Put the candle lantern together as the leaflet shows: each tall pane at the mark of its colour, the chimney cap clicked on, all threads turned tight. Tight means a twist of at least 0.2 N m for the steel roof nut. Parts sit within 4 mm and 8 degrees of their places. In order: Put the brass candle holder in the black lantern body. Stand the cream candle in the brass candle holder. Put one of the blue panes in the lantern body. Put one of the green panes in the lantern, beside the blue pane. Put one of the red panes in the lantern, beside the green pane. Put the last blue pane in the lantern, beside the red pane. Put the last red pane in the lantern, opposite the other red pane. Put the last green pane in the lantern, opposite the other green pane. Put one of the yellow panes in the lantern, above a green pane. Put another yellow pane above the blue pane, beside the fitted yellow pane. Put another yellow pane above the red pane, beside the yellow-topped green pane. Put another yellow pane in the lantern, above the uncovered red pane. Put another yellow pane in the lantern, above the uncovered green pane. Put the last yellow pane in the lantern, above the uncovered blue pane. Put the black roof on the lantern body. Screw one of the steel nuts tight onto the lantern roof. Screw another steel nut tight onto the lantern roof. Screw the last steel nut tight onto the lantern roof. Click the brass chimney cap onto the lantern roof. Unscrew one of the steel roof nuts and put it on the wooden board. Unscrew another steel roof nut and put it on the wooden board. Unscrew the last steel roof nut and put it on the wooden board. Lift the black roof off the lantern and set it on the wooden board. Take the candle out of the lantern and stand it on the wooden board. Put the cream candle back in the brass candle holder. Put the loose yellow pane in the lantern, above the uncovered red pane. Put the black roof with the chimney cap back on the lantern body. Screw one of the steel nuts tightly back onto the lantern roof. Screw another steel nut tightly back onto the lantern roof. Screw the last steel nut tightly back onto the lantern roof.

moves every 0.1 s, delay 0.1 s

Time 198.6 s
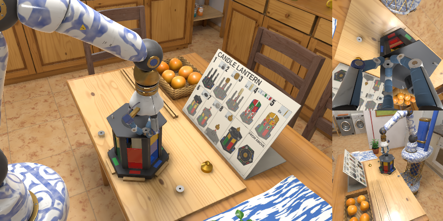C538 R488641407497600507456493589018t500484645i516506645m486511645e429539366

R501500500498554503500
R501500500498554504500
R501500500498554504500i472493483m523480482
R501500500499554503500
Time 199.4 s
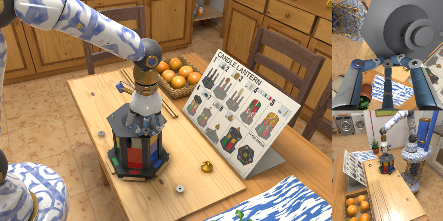C538 R488641408498600506593500537018t500483645i516507645m486509645e427540371

R501500499499554503500i472494484m522482484
R501500499499554503500e496502509
R501500498499554503500i473495485m522483485
R501500498499554503500i474495485m522483485
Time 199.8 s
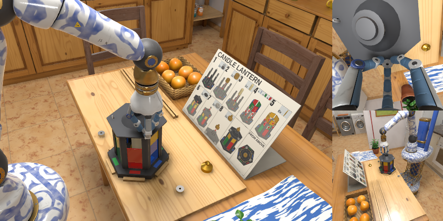C538 R488641408498600506590505456018t500483645i515507645m485508645e425540374

R501500498499554503500i475495486m522484485
R500500498499554503500t500518490i476496486
R500500498498554503500i477496487m522486485
R500500498498554503500t500517491i478495488m523486486
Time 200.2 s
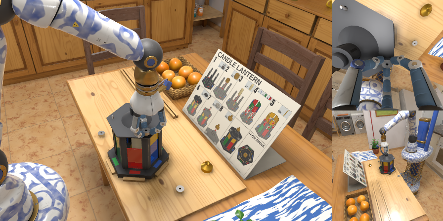C538 R488641408498600507528507404018t500482646i513508645m483507645e423541377

R499500499499554503500
R499500499499554503500t500513494i485494492m519490490
R499500499499554503500t500504498i494498498m507496497
R500499499499550503500t500499500i501500500m500500499e493506515
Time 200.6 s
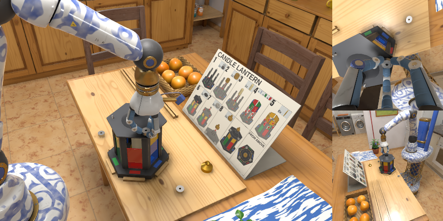C538 R488641407497600507448504415019t500482646i513508644m482507646e421542381

R500499500499531502500t500498500i501501500m499500500
Rt500498500i501502500m499500500
R500497500t500498500i500502500m499500500
R500494500500496500500i500501499m499500499
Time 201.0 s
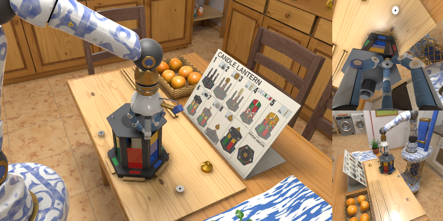C538 R488641407497600507420502440024t500480646i515509645m480508646e419544385

R500493500500477499500
R500494500500456499500
R500497500501447498500t500499500i503501501m500501500
R500499500501446497500t500499501i504501502m501502501
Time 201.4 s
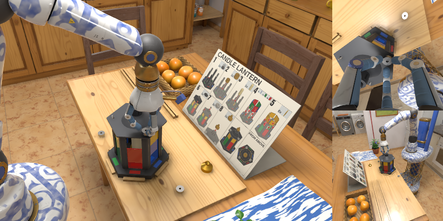C538 R488638407496600505455503411025t500479646i515510644m480508645e420543382

R500500500502447496500t500502500i500499501m503501500
R500500500503447496500t500500501i502500502m501502501
R500500500502446497500t500503499i497498499m504499499
R500500500501446497500t500499501i502501501m500501501
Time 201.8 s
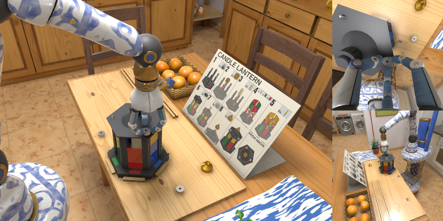C538 R488638407498600506535506406026t500479646i518510646m481510646e422540376

R500500500501446497500t500499500
R499499499501446497500
R500500500501447497500
R500500500501447498500
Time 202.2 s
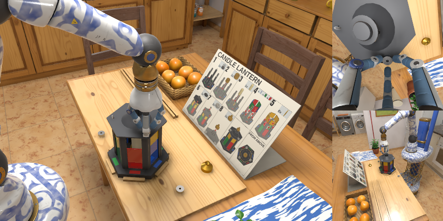C538 R488638407499600506593503462027t500478646i519511647m482511647e424539372

R500500500501446498500
R500500500502446497500
R500500500502446497500
R500500500501446497500
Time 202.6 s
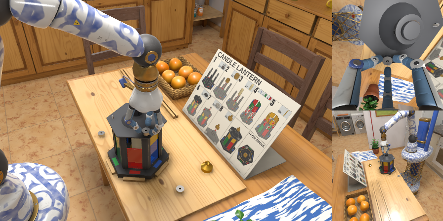C538 R488638407498600507590499543027t500478646i519511647m482511647e425539370

R500500500501446497500
R500500500501447497500
R500499500501447497500
R500499500501446497500e501500500
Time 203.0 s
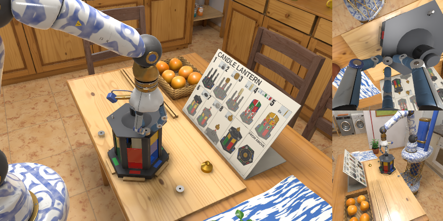C538 R488638407498600507530494595027t500478646i519511647m482511647e427539368

R500500500501446497500
R500500501501446497500
R500500500501446497500
R499500500501446497500
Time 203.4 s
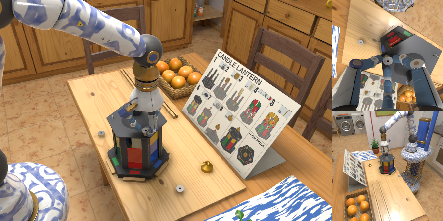C538 R488638407498600506450493586027t500478646i519511647m482511647e428539367

R500500500501447497500
R500500500501447497500
R500500500502446497500
R500499500502450497500
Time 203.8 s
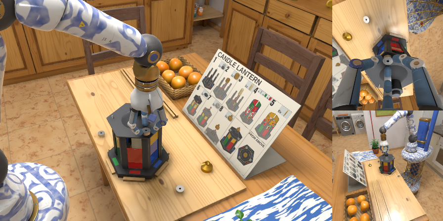C538 R488638408498600506402497521027t500478646i519511647m482511647e429539365

R500499499501469498500
hold
hold
hold
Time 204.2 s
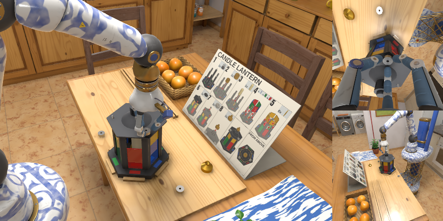C538 R488638407498600506401499484027t500478646i519511647m482511647e429539364

hold
R500504500
R500508500t500502500i497498500m502498500
R500508500t500503499i495497498m504497498
R500504500t500512495i484491492m516491492
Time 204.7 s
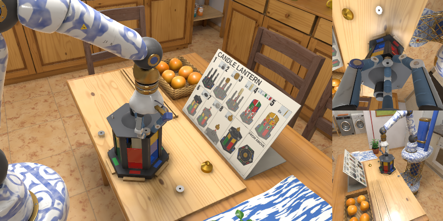C538 R488640407498600506401499484026t500479646i518510647m482510647e430539364

R500502500t500520490i474485483m526485483
R501501500500503500500t500514493i481489488m520489488
R501500500499522501500i482490489m519490489
R500500500499543502500t500514493i480489487m521489487
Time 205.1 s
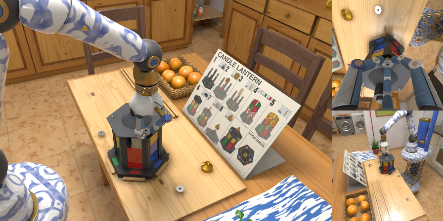C538 R488641407498600506400498491019t500483645i515508645m484508645e431539365

R500500499499553503500t500516492i477487485m523488485
R500500499499554503500t500518490i475486483m525486483
R500500500498554503500
R500500500499554503500
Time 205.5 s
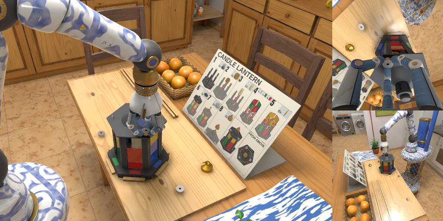C538 R488641407499600506424495564018t500483645i515508645m485508645e429539366

R500500500499554503500t500517491
R500500499499554504500
R500500500499554504500t500518490i473486481m525487483
R500499500499554503500
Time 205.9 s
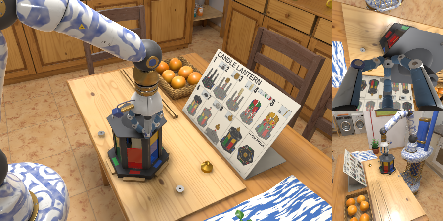C538 R488641407498600506496494600018t500483645i516508646m485508645e428539368

R500499500499554503500e495501508
R500499500499554503500
R500499500499554503500
R501499500499554503500
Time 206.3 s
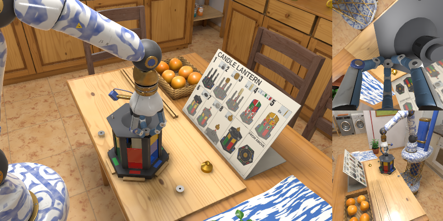C538 R488641407498600506571497570018t500483645i516508646m486508645e426540371

R501499500499554503500
R501499500499554503500
R501499500499554503500t500519489i471486480m525488484
R501499500499553503500
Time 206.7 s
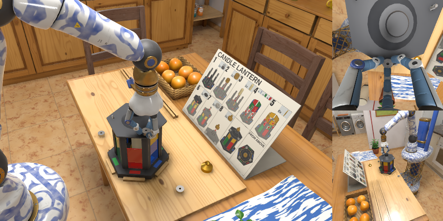C538 R488641407498600506600502495018t500483645i516507646m486507644e425540373

R501499500500554502500
R501499500499554502500
R502499500499554503500t500521489
R502499500499554503500i471487479
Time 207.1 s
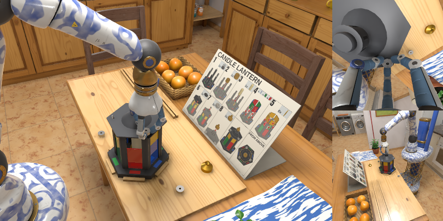C538 R488641407498600506564506424018t500482645i516507645m486507644e423541376

R502498499499554502500m526488483
R502498499499554502500i472487480e493504513
R502499499500554503500t500520489i473487482m526489484
R502498499500554503500t500515492i479490487m520492489
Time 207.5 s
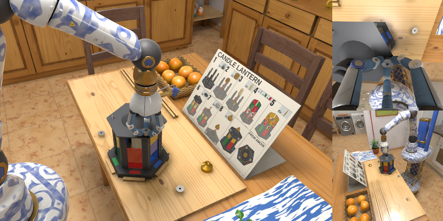C538 R488641408498600506487506401018t500483645i515508645m485507645e421542381

R502498498499554502500t500505498i493496497m508497497
R502498499498550502500t500499500i501499500m500500499
R501498499499531502500t500498500i502500500m500500499
Rt500498500m500500499
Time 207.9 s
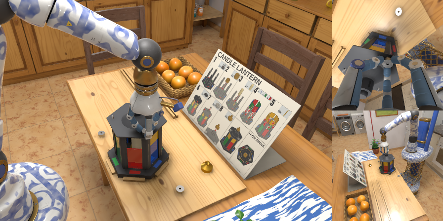C538 R488641408498600506422502437022t500481646i516509646m482509646e418545387

R501497499i501500499
R501494499500496499500t500499500m501499499
R500494500500477499500
R500495500500456500500
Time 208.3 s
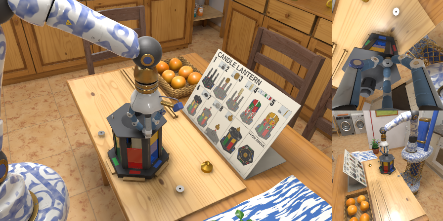C538 R488639407498600506425503434024t500480646i517509645m482509645e417544387

R500497500500448499500t500499500i502502501m499501500
R500499500501446498500t500498501i503503502m499503502
R499499500502446497500t500502500i498500500m503500500
R500500500502447496500t500500501i500501501m500502501
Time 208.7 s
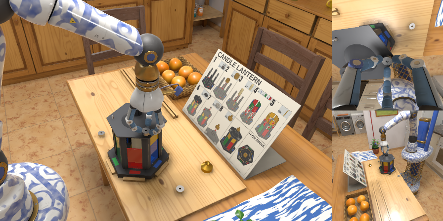C538 R488638407497600505494505400027t500478646i519511646m481510646e421542381

R500500500502447497500
R500500500502446498500
R500500500501446498500
R500500500501447497500i501500500
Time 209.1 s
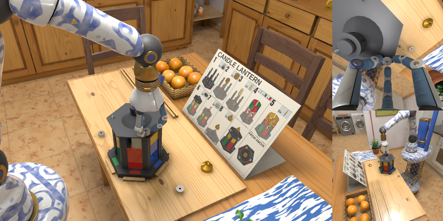C538 R488638407498600506569506428027t500479647i518511646m482511646e423540376

R499499500502447497500e502499495
R500499500501446498500
R500500500501446498500
R500501500501446497500
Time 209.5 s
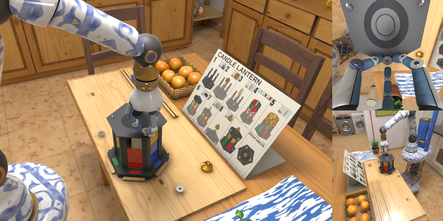C538 R488638408498600505600502502027t500479647i519511646m482511646e424540373

R500500500501447497500
R500499500501447498500
R500500500501446498500
R500500500502446497500
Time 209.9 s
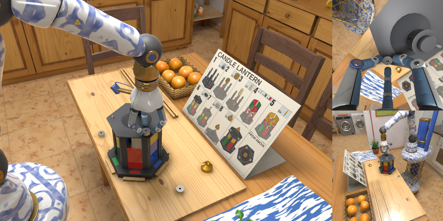C538 R488638407498600505567497574027t500479647i519511646m482511646e426539371

R500500500501446497500
R500500500501447498500
R500500500501447498500
R500500499501446497500
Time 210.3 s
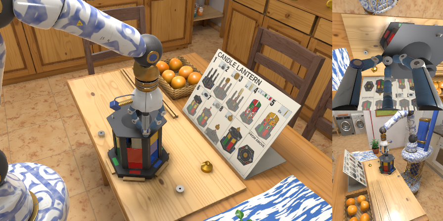C538 R488638408498600506491494599027t500479647i519511646m482511646e427539368

R499500500501446497500
R500500500501446497500
R500499500502446497500
R500499500502447498500
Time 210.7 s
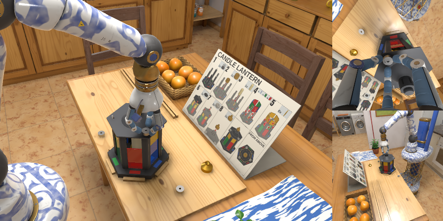C538 R488638407498600505420495560027t500479647i519511646m482511646e428539366

R500500500501447497500e501500500
R500500500501450497500
R499500500501469498500
hold
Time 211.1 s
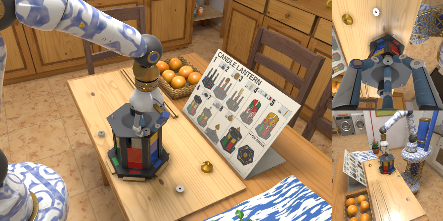C538 R488638407498600506401499489027t500479647i519511646m482511646e429539365

R500500500500499500500
hold
hold
R500503500
R500506500t500503500i498499500m502499500
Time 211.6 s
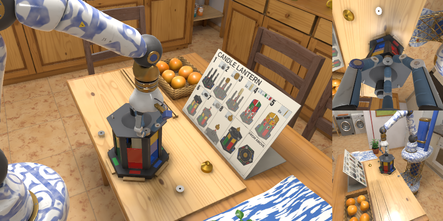C538 R488638407498600506401499486027t500479647i519511646m482511646e429539365

R501506500t500503499i496498499m503498499
R500504500t500512495i485492493m515491493
R500502500t500501500i499500500m501499500
R500501500500504500500t500509497i489494495m511493495
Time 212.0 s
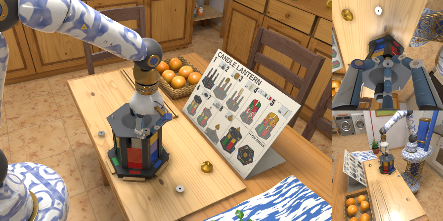C538 R488641407498600506401499486021t500482646i516509646m483510646e430539366

R501501500499524501500t500516492i481489488m520488488
R501501500499545503500t500519490i477486485m524486485
R500500500499555503500t500516491i479488487m520486486
R500500500498557503500t500515492i481488488m518486488
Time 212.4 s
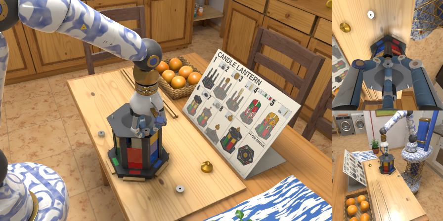C538 R488641407498600506402497521019t500484645i516509645m486511646e430539366

R500500500498557503500t500514493i481489489m517486489
R500500500499557503500
R501500500499557503500
R501500500499557503500
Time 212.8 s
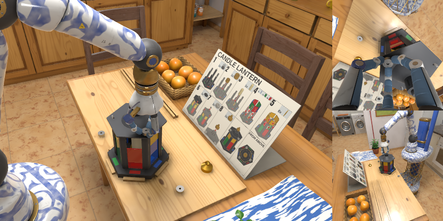C538 R488641407498600506454494588019t500483645i516509646m486510645e428539368

R500500500499557503500
R500500500499556503500m515487490
R501500500499557503500i480490489
R501500500499557503500
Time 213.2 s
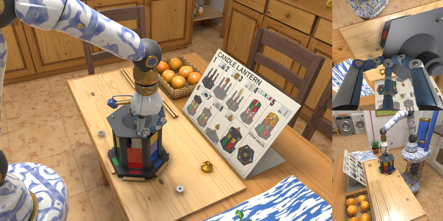C538 R488641407498600506538495592019t500483646i516509646m486510645e427539370

R501499500499557503500i480491489m514487491
R501499500499557503500e495502509
R501500500499557503500
R501500500499557503500t500514493i482492490m513488492
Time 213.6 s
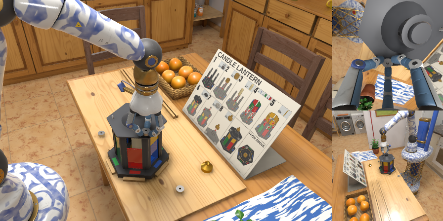C538 R488641407498600506595500530019t500482646i516508646m486509645e425540373

R501499500499556502500
R500499500499557502500t500511495i487494493m510491494
R501500500499557503500t500504498i495499498m503497498
R502499500499553503500t500499500i499502500m499500500
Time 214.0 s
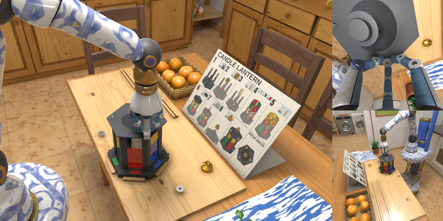C538 R488641407498600506585505447019t500482646i517506646m486509645e423541377

R501499499499533501500i500504500m499500500
R500499499500512500500t500499500i501504501m498499500
R500497500t500499499i502502500m498500499
R500495500500496500500t500499499i502501500
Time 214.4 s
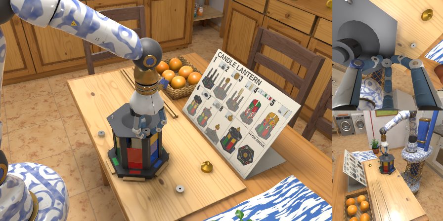C538 R488641407498600506547506412023t500479647i517509646m484511646e422541379

R500494500500476500500i502501500m498500500
R500495501500455500500t500499500i502501500
R500497501501446499500i502502500m498501501e504499495
R500499500502444498500t500500501i500501501m499500502
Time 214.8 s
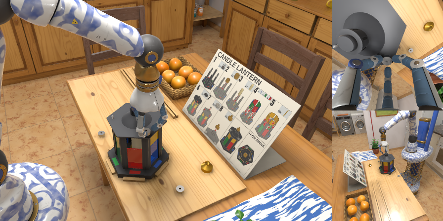C538 R488638407497600505575506434027t500478646i519510646m482511645e423541377

R499500500502444497500t500502499i496498499m502498499
R500500500502445496500t500501501i499500501m500500501
R500500500501445497500
R500500500499449497500t500499501m499501501
